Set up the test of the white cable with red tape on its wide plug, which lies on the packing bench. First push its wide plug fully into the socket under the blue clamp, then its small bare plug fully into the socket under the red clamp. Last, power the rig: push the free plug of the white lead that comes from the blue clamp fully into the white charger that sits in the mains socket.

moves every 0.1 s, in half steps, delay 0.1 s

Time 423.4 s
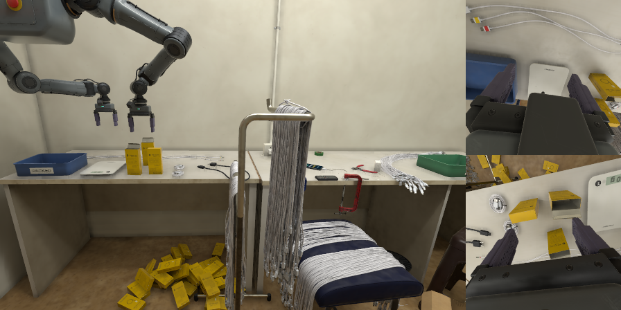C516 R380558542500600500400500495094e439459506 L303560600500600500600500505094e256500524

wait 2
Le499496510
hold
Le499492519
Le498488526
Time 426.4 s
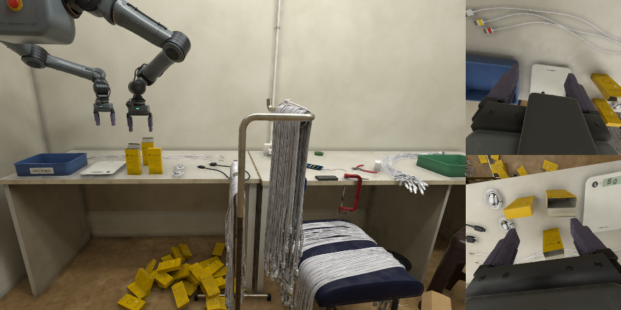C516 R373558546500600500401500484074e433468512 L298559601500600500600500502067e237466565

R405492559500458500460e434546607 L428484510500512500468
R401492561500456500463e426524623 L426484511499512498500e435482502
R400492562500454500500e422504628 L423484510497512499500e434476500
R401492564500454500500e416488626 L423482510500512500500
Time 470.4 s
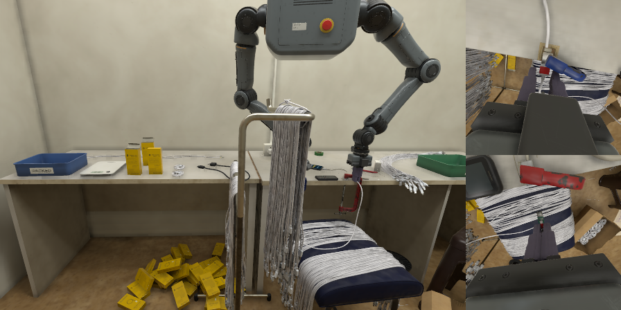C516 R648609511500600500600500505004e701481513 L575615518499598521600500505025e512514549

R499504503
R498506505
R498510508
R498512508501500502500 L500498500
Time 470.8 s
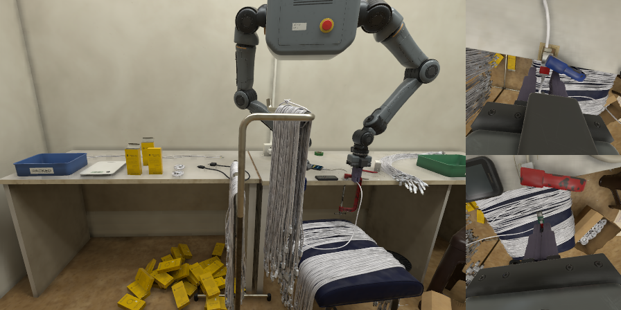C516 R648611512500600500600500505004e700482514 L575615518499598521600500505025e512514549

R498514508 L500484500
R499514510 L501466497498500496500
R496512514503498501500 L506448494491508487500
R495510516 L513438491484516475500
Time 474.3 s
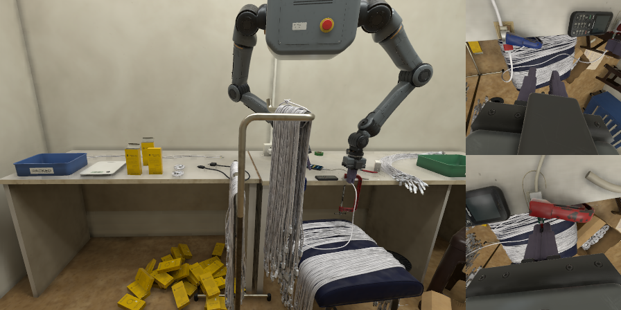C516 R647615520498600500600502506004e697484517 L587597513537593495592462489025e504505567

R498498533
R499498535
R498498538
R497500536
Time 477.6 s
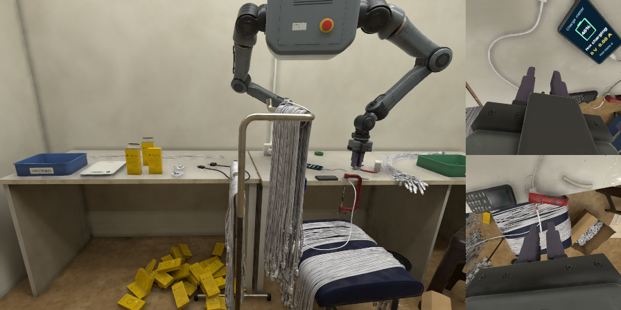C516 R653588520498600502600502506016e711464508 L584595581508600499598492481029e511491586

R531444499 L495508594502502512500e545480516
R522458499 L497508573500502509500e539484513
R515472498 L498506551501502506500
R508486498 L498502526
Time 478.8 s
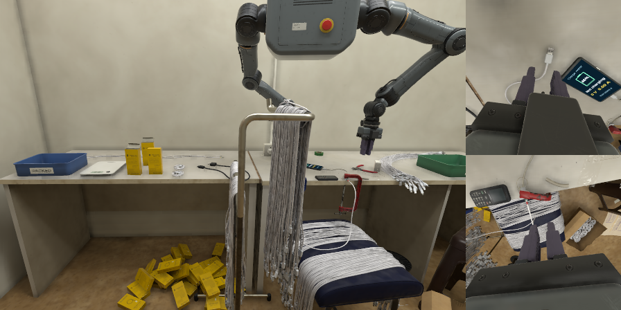C516 R659577519498600502600502506016e715454501 L584602599498600500597502478029e525490586

L510554497503502505500
L505554497
L502542499501500502500
L500526500
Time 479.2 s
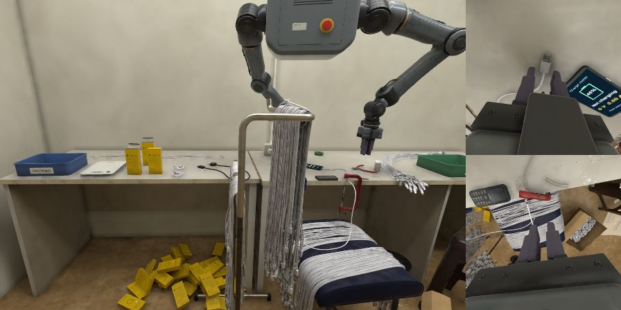C516 R659577519498600502600502506016e715454501 L585614598495600501597505477029e536493579

L501512502
L498506501
hold
hold
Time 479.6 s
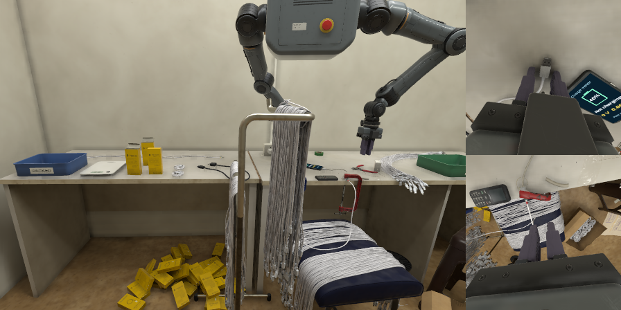C516 R659577519498600502600502506016e715454501 L585615598495600501597505477029e538494577

L501500502500500500470
hold
L502500499
hold
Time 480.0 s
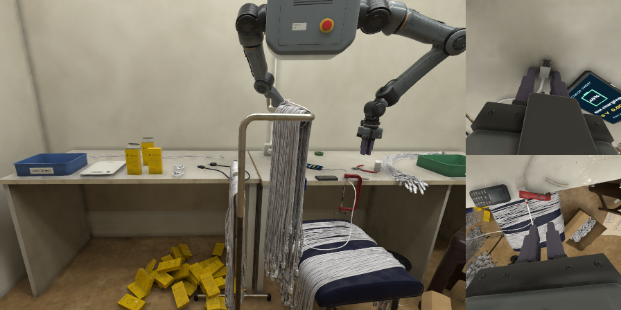C516 R659577519498600502600502506016e715454501 L585615598495600501597505477029e538494577

hold
hold
hold
hold
L500484500
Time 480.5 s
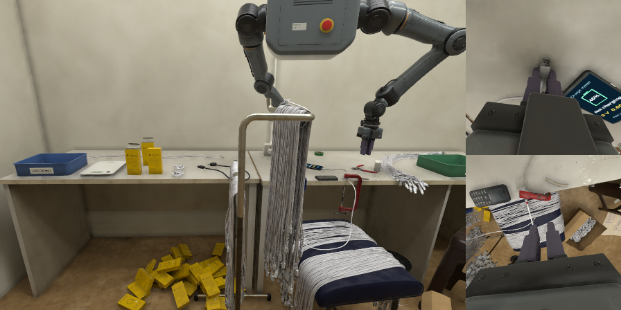C516 R659577519498600502600502506016e715454501 L586615598495600501597505477015e539494577

L496468502500498500500
L482464512499490498500
L468468520498482496500e443486534
L455478530500478496500e440488528
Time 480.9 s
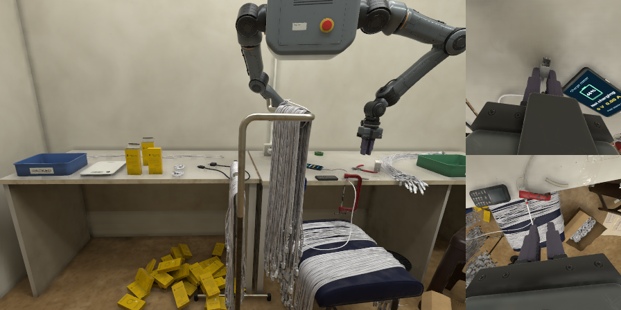C516 R659577519498600502600502506016e715453501 L582608600496600501599504484015e528492583

L448490533500478496500e440494519
L443496534498478496500e444496515
L444496535498478496500e449494512
L453496539501484497500
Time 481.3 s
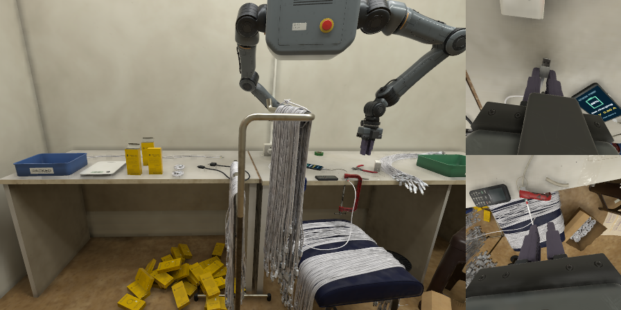C516 R659577519498600502600502506016e715453501 L569606609499600500600501503014e516490587

L464496538502490499500
L480498534500496500500
L492500527
L500500516
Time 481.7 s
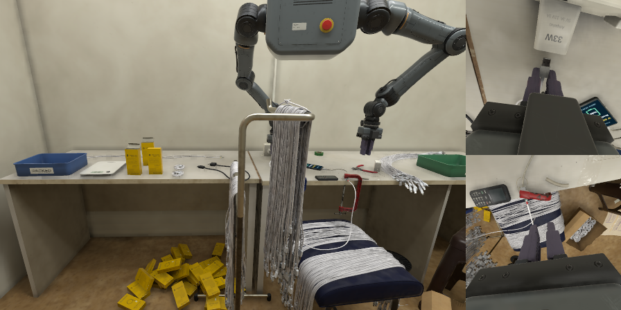C516 R659577519498600502600502506016e715454501 L565606615500600500600500505014e514489588

L500500504
hold
hold
hold
L499500503505504502500
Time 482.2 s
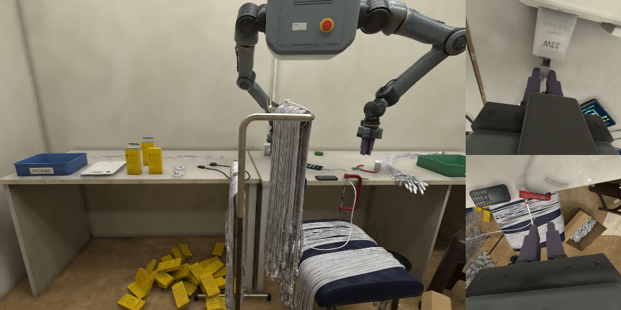C516 R659577519498600502600502506016e715454501 L565606616500600500600500505014e514489588

L498500505511508503500
L497502506509508504500
L498502508505506502500
L501500506504504500500
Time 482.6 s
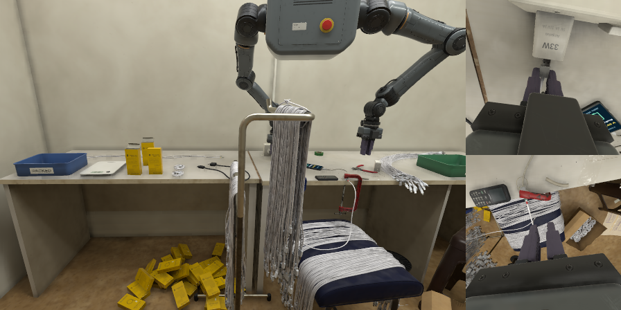C516 R659577519498600502600502506016e715454501 L564606618498600506600502500014e514489588

L499500507
L498502505
L497502504
L496500505
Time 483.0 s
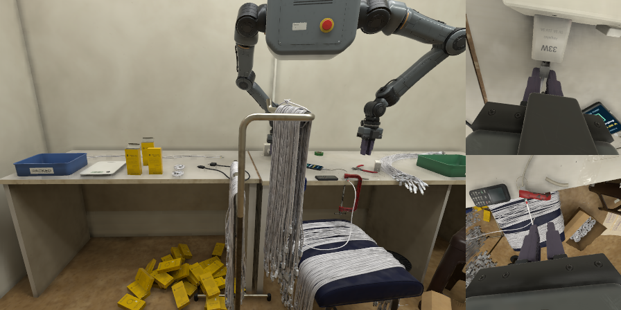C516 R659577519498600502600502506016e715453501 L564606618498600507600502499014e513489588

L494500506
L497500506498498501500
L498500508496496500500
L499498510496494500500
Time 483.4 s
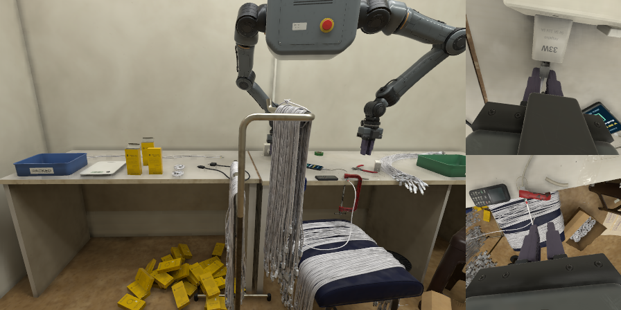C516 R659577519498600502600502506016e715453501 L564606619498600505600502500014e514489588

L499496507494492501500
L500496504494492501500
L501496506494494501500
hold
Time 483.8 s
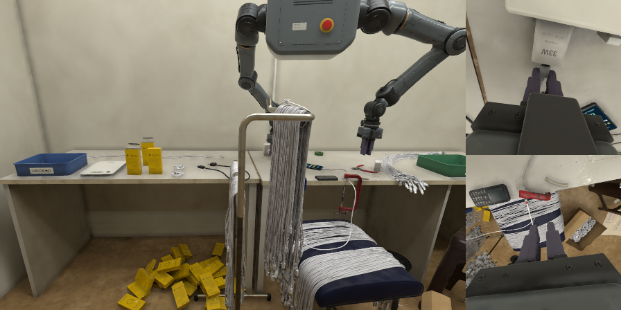C516 R659577519498600502600502506016e715454501 L565606619498600499600502505014e518488588

hold
L500498504502500499500
hold
hold
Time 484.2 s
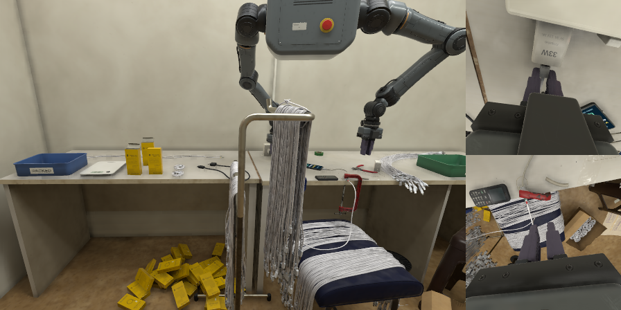C516 R659577519498600502600502506016e715454501 L565606619498600500600502505014e518488588

L500498512
L500498516
L499498523
L499496528
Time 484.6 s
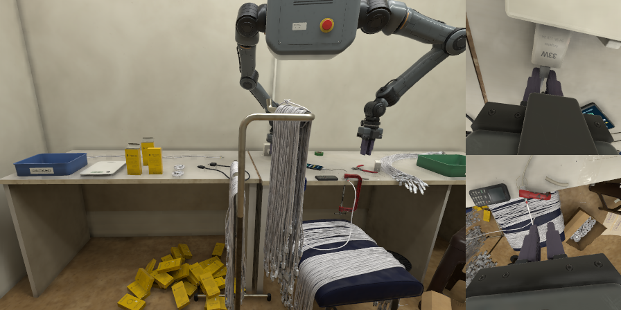C516 R659577519498600502600502506016e715453501 L565606620498600498600502505014e519488588

L499496535
L497496540
L498494538
L499494530
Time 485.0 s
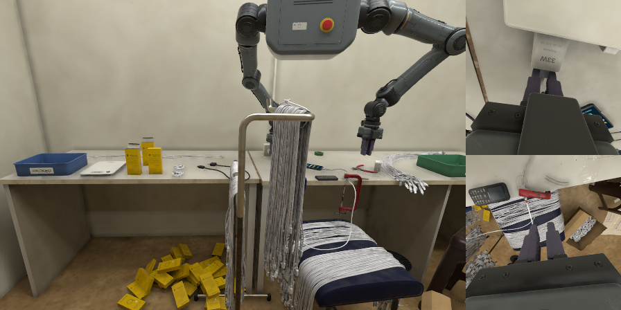C516 R659578518498600501600502506016e715454501 L565606621498600497600502505015e522488588

L499496519
L499498507
L500498500
L501498493
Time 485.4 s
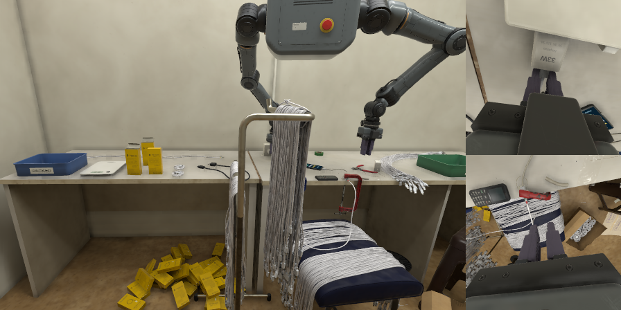C516 R659577519498600502600502506016e715454501 L565606621498600500600502505014e519488588

L500500491
hold
hold
L500500496
L499500498498500501515
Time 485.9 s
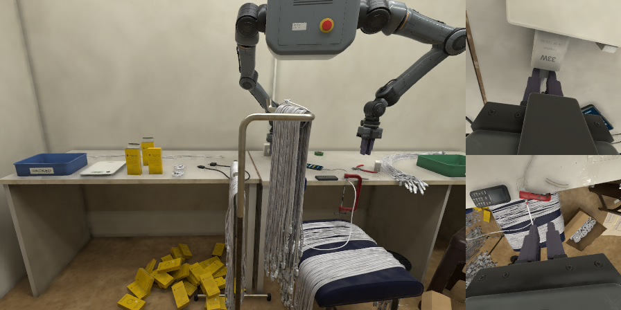C516 R659577519498600502600502506016e715453501 L565606621498600501600502505014e518489588

L500502500
hold
hold
hold
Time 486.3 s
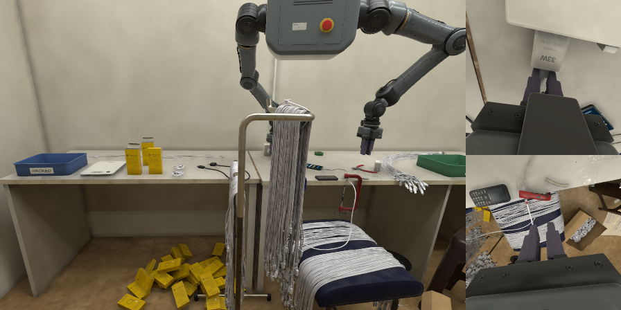C516 R659577519498600502600502506016e715453501 L565606621498600500600502505024e519489588

hold
hold
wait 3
L500496500
L501480497e483488511
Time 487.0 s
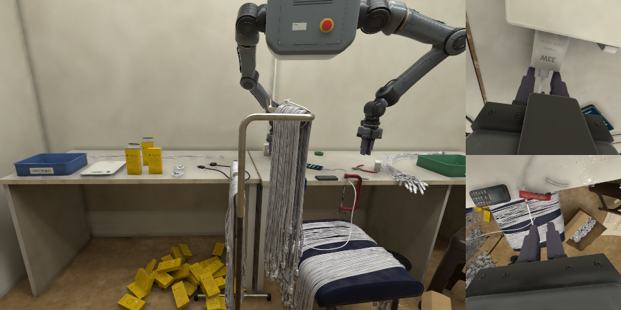C516 R659577519498600502600502506016e715454501 L565605621498600500600502505029e519488588

L501462493e467482518
L498446485e453480519
L498436476e448478517
L501432470
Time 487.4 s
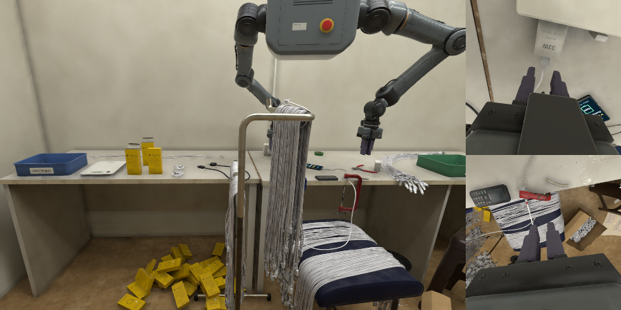C516 R659577519498600502600502506016e715453501 L565594617498600500600502505029e509484592

L504434461
L504434457
L502438458
L502454467
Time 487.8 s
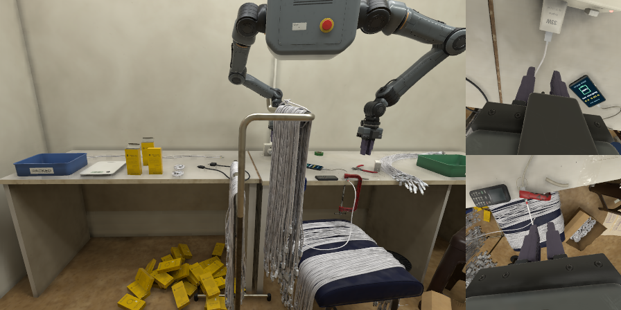C516 R659577519498600502600502506016e715453501 L565580609498600501600502505029e500481594

L502472478
L502486487
hold
L500500500
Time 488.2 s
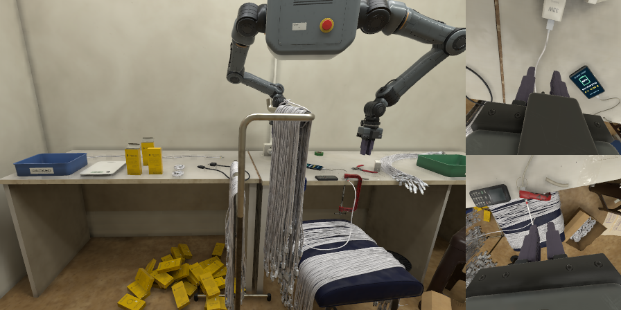C516 R659577519498600502600502506016e715453501 L565576606498600500600502505029e499480594

hold
hold
hold
hold
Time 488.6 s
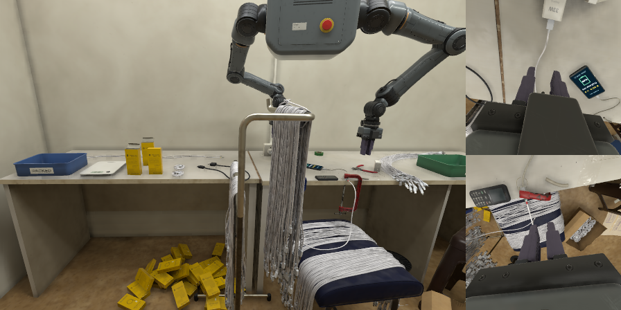C516 R659577519498600502600502506016e715453501 L565576606498600500600502505029e499480594

hold
hold
hold
hold
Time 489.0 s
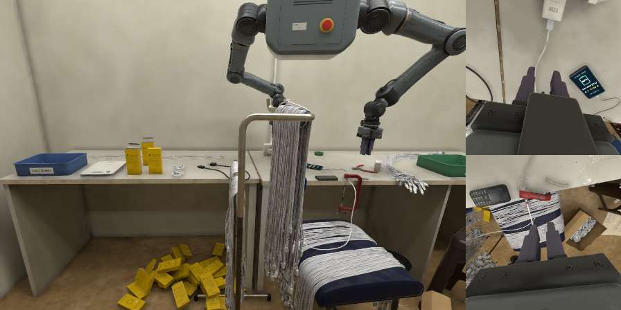C516 R659577519498600502600502506016e715453501 L565576606498600500600502505029e499480594

done
